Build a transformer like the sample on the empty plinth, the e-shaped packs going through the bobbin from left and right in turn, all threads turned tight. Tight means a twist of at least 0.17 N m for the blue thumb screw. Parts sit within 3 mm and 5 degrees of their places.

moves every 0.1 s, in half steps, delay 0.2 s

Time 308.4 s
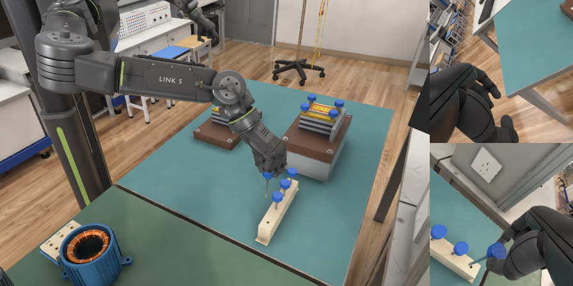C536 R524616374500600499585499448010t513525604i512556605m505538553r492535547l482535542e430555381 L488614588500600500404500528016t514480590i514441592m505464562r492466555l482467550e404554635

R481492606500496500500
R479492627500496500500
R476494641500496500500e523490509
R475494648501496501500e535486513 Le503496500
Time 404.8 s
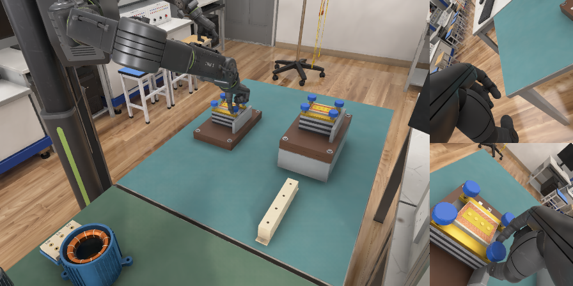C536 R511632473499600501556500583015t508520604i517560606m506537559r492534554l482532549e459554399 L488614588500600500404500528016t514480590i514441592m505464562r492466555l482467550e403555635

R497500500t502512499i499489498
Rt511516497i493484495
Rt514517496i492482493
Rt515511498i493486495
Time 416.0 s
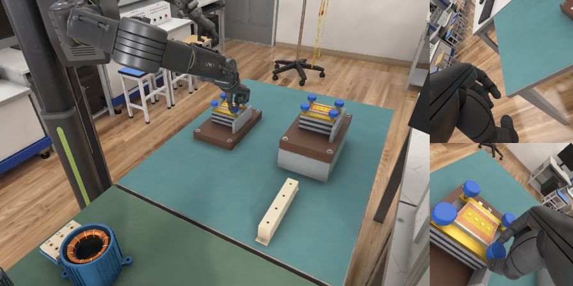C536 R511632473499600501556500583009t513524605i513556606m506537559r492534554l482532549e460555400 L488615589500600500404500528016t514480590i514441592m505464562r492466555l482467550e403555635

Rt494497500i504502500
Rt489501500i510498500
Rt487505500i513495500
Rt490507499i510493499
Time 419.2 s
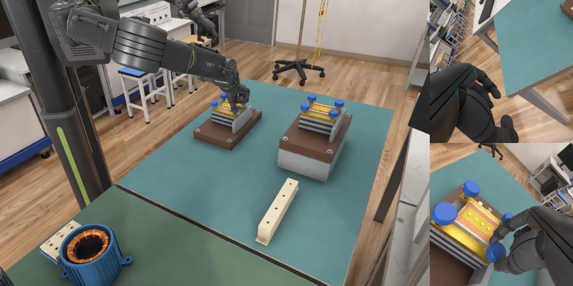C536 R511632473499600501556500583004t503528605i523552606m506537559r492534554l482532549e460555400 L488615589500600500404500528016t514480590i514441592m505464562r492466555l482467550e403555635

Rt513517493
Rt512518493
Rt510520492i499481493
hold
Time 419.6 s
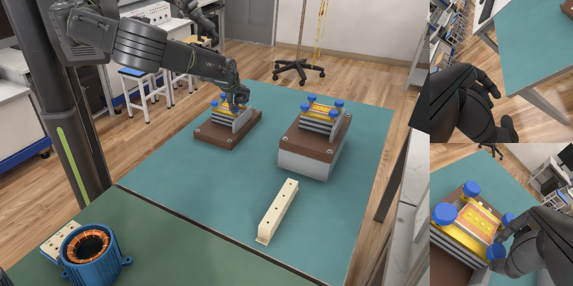C536 R511632473499600501556500583009t509525605i516555606m506537559r492534554l482532549e460555400 L488615589500600500404500528016t514480590i514441592m505464562r492466555l482467550e403555635

Rt501498500i498502500
Rt499495500i500504500
Rt497495500i501504500
Rt493498500i506501500
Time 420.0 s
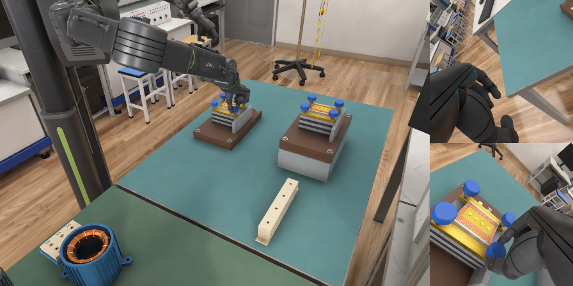C536 R511633473499600501556500583011t514523605i512558606m506537559r492534554l482532549e460555400 L488615589500600500404500528016t514480590i514441592m505464562r492466555l482467550e403555635

Rt488502500i511498500
Rt487506500i513494500
Rt491508499i509493499
Rt500511499i500490498
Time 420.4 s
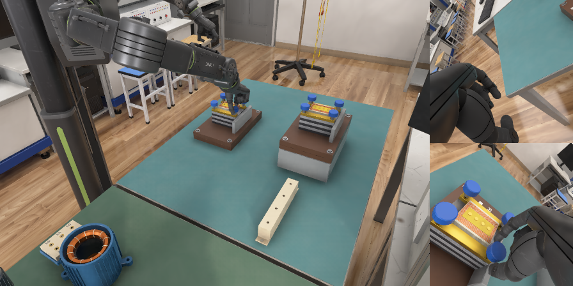C536 R511632473499600501556500583015t507520605i519559606m506537559r492534554l482532549e460555400 L488614588500600500404500528016t514480590i514441592m505464562r492466555l482467550e403555635

Rt509515498i493485496
Rt513517496i491482494
Rt515511498i493486495
hold
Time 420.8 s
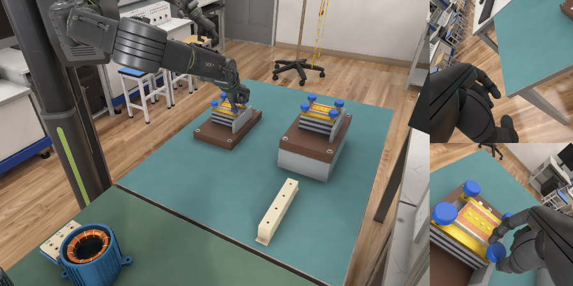C536 R511632473499600501556500583001t500530604i524551605m506537559r492534554l482532549e460555400 L488615589500600500404500528016t514480590i514441592m505464562r492466555l482467550e403555635

R499500499t515512497
Rt514515496i494485494
Rt514516494i494484493
hold
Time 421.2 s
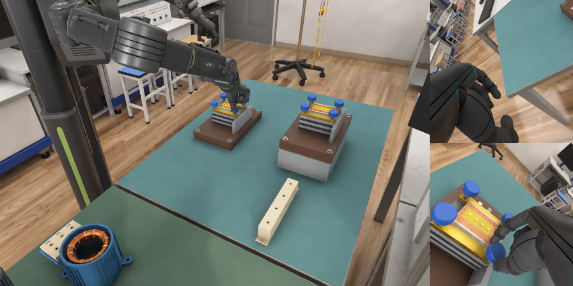C536 R511632473499600501556500583005t504527605i522552606m506537559r492534554l482532549e460555400 L488615589500600500404500528016t514480590i514441592m505464562r492466555l482467550e403555635

Rt512519493i497482493
Rt510519492
Rt509520492
Rt502499499i498501499
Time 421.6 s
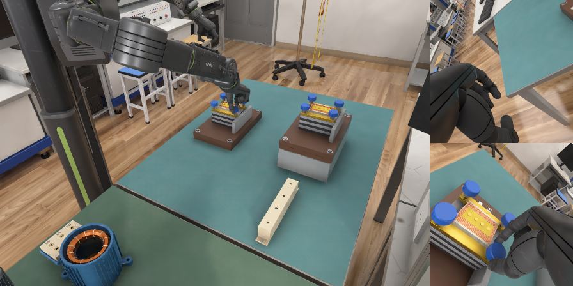C536 R511632473499600501556500583009t510525605i515555606m506537559r492534554l482532549e460555400 L488615589500600500404500528016t514480590i514441592m505464562r492466555l482467550e403555635

Rt501496500i498504500
Rt500495500i499504500
Rt496497500i503502500
Rt490500500i509499500
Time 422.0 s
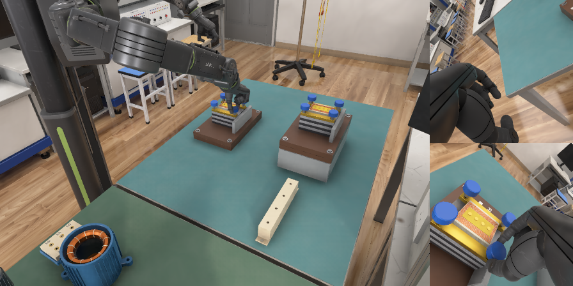C536 R511633473499600501556500583013t513522604i513559606m506537559r492534554l482532549e460555400 L488615589500600500404500528016t514480590i514441592m505464562r492466555l482467550e403555635

Rt487505500i513495500
Rt488507500i511494500
Rt496509499i504492499
Rt507514498i496487497
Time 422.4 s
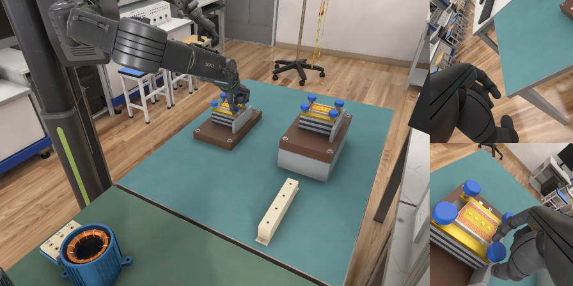C536 R511633473499600501556500583012t501522605i524557606m506537559r492534554l482532549e460555400 L488615588500600500404500528016t514480590i514441592m505464562r492466555l482467550e403555635

Rt513517497i491482495
Rt516511498i493486495
Rt515511498i493486495
Rt515512497i494486494
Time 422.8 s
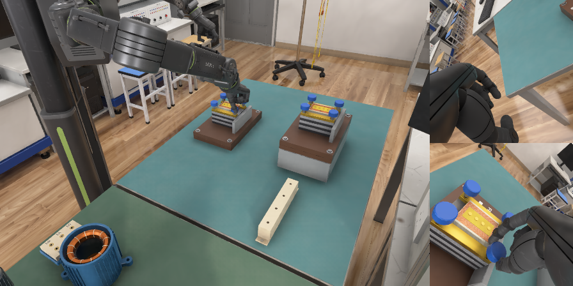C536 R511633473499600501556500583001t501530604i524551606m506537559r492534554l482532549e460555400 L488615589500600500404500528016t514480590i514441592m505464562r492466555l482467550e403555635

Rt514514496
Rt514516494i495484493
Ri495483493
Rt512518493
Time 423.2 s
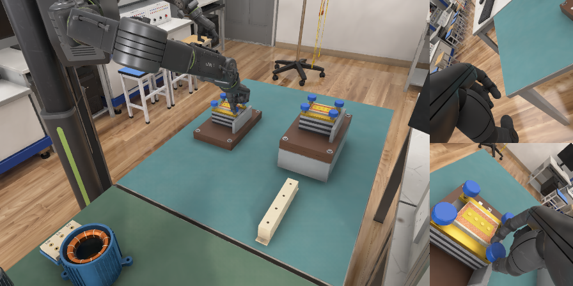C536 R511632473499600501556500583006t505527605i521553606m506537559r492534554l482532549e460555400 L488615589500600500404500528016t514480590i514441592m505464562r492466555l482467550e403555635

Rt511519493i496481493
hold
Rt504499499i496500499
Rt501497499i499502499
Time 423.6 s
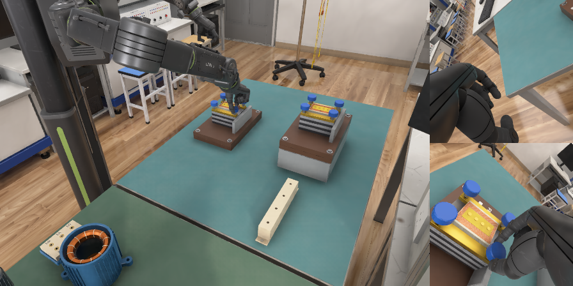C536 R511633473499600501556500583009t510525605i514556606m506537559r492534554l482532549e460555400 L488615589500600500404500528016t514480590i514441592m505464562r492466555l482467550e403555635

Rt500495500i500504500
Rt498497500i502503500
Rt493499500i507500500
Rt488503500i512497500
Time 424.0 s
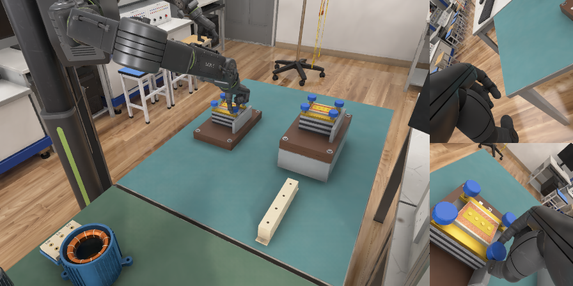C536 R511633473499600501556500583015t512521604i512560606m506537559r492534554l482532549e460555400 L488615589500600500404500528016t514480590i514441592m505464562r492466555l482467550e403555635

Rt487506500i513494500
Rt492508500i507493500
Rt502512499i499489498
Rt511516497i492484495
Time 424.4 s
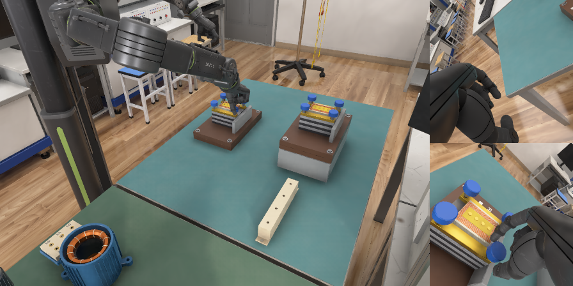C536 R511633473499600501556500583010t499523605i526556606m506537559r492534554l482532549e460555400 L488615589500600500404500528016t514480590i514441592m505464562r492466555l482467550e403555635

Rt514517496i492482493
Rt515511498i493486495
Rt515511498
Rt515512497i493486494
Rt514514495i494484493
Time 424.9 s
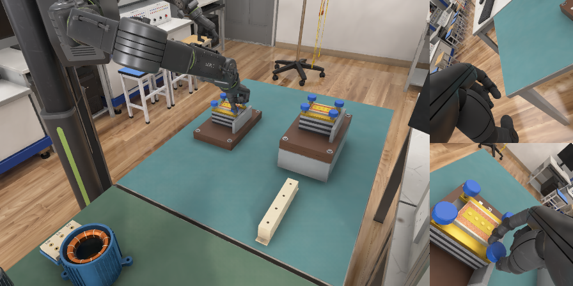C536 R511633473499600501556500583001t501530604i525551605m506537559r492534554l482532549e460555400 L488615588500600500404500528016t514480590i514441592m505464562r492466555l482467550e403555635

Rt514516494
Rt513517493i494483493
Rt512518493
hold
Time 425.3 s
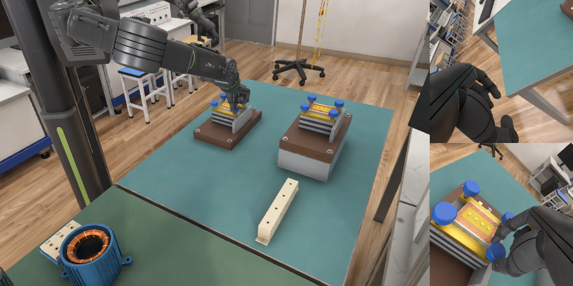C536 R511633473499600501556500583006t506526605i520554606m506537559r492534554l482532549e460555400 L488615589500600500404500528016t514480590i514441592m505464562r492466555l482467550e403555635

Rt509520492
Rt501498499i499501500
Rt500495500i499504500
Rt499496500i500504500
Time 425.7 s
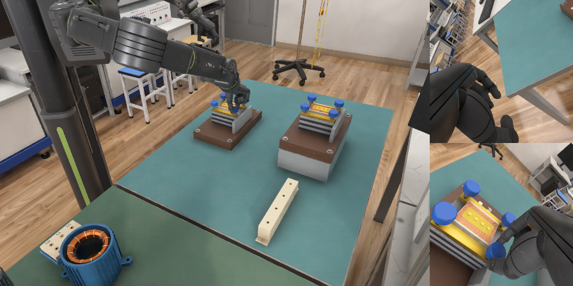C536 R511633473499600501556500583009t513524605i513556606m506537559r492534554l482532549e460555400 L488615589500600500404500528016t514480590i514441592m505464562r492466555l482467550e403555635

Rt495498500i505502500
Rt489501500i510498500
Rt486505500i512495500
Rt490507500i510493500
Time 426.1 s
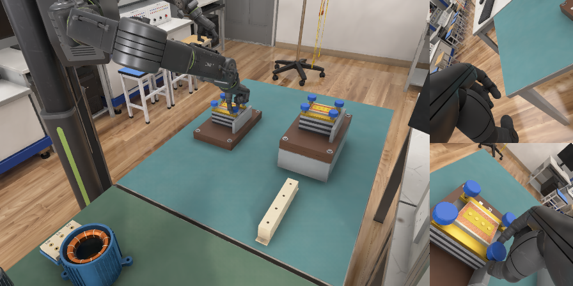C536 R511633473499600501556500583015t512520604i514560606m506537559r492534554l482532549e460555399 L488614589500600500404500528016t514480590i514441592m505464562r492466555l482467550e403555635

Rt498510500i502491499
Rt508515498i495486496
Rt513518497i491482494
Rt516511498i493486495
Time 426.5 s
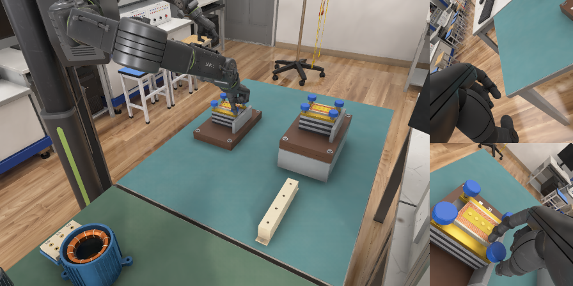C536 R511633473499600501556500583005t499527605i526553606m506537559r492534554l482532549e460555400 L488615588500600500404500528016t514480590i514441592m505464562r492466555l482467550e403555635

hold
Rt515512496i494486494
Rt514514495i494485493
Rt513516494i494484493
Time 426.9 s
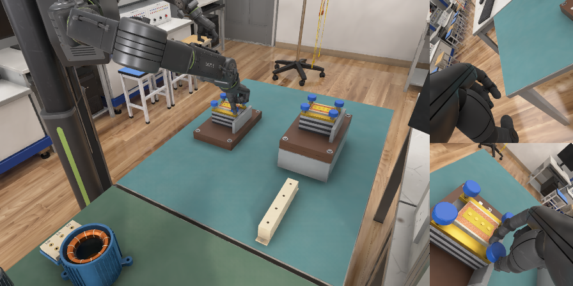C536 R511632473499600501556500583003t503528605i524552606m506537559r492534554l482532549e460555400 L488615589500600500404500528016t514480590i514441592m505464562r492466555l482467550e403555635

Rt512517493i495483493
Rt511518493
Rt510519492i497481493
hold
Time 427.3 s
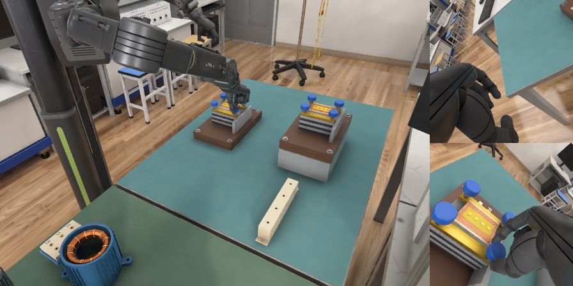C536 R511633473499600501556500583008t508525605i519555606m506537559r492534554l482532549e460555400 L488615589500600500404500528016t514480590i514441592m505464562r492466555l482467550e403555635

Rt502500500i496501500
Rt501497500i498503500
Rt500496500i499504500
Rt497497499i503502499
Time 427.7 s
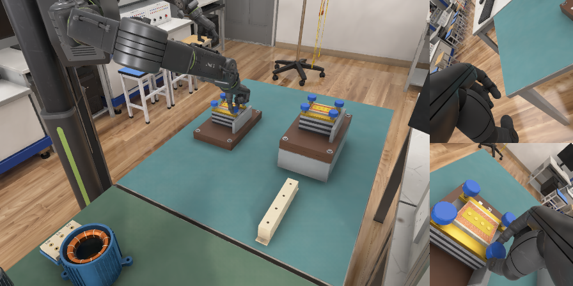C536 R511633473499600501556500583010t513524604i514556606m506537559r492534554l482532549e460555400 L488615589500600500404500528016t514480590i514441592m505464562r492466555l482467550e403555635

R499500499t491499500i508500500
Rt487504500i512496500
Rt487506500i511494500
Rt494508499i505492499
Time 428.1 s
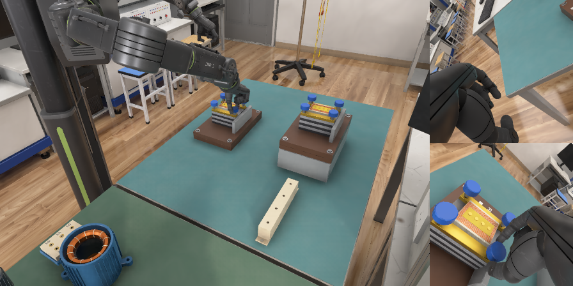C536 R511633473499600501556500583015t509520604i516560606m506537559r492534554l482532549e460555400 L488614588500600500404500528016t514480590i514441592m505464562r492466555l482467550e403555635

Rt505512499i498488498
Rt512517497i492483495
Rt513517497i491482494
Rt515511498i493486495
